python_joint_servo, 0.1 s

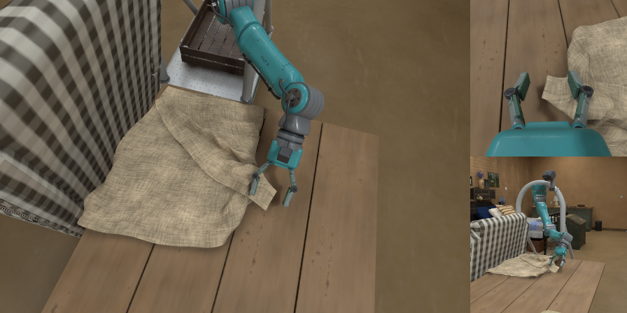R joints -39 49 48 -39 -60 -128, 1076 467 865, 79 -6 -61, -8 -100 -1, 70. Camera 1294 415 1463, -44 -9 -89, -27 96 4
arm.servo_j([-0.682, 0.858, 0.840, -0.677, -1.050, -2.235])
arm.gripper.move(0.070)

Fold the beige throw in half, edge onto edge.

arm.servo_j([-0.676, 0.966, 0.614, -0.691, -1.061, -2.106])
